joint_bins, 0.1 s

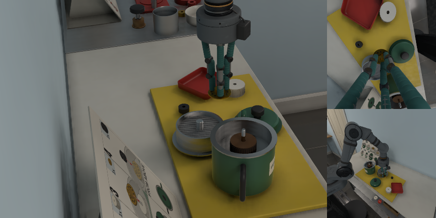R joints 38 -20 21 117 -13 50 -154, 484 -190 113, -1 1 -100, -84 -55 0, 22. Torso joints 802. Base. Camera 513 933 815, 8 -82 -56, -100 -6 -6

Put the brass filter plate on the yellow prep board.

130 129 140 128 132 114 129 24 128 128 128 128
